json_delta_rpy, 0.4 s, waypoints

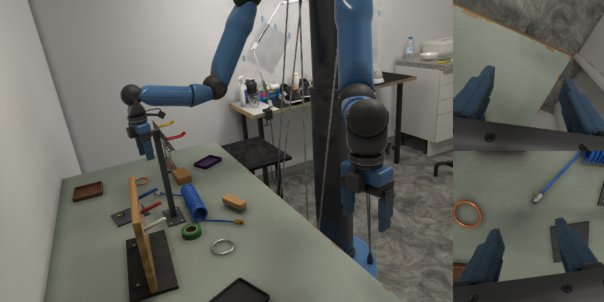R 565 -336 167, -2 0 -100, 14 99 0, 63. L 483 483 168, 1 0 -100, 14 99 1, 79. Base. Camera 1110 823 622, -58 -73 -36, -74 66 -13

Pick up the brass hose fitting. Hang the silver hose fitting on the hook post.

{"right": {"position": {"x": 2.5, "y": 2.4, "z": -39.4}, "rotation": {"roll": 0.2, "pitch": 1.9, "yaw": -21.6}, "grip": 0.49}, "left": {"position": {"x": 11.2, "y": -154.1, "z": -39.1}, "rotation": {"roll": -0.6, "pitch": -1.8, "yaw": -21.0}, "grip": 0.49}, "base": {"forward": 0.1, "left": 0.0, "turn_left": 0.0}}
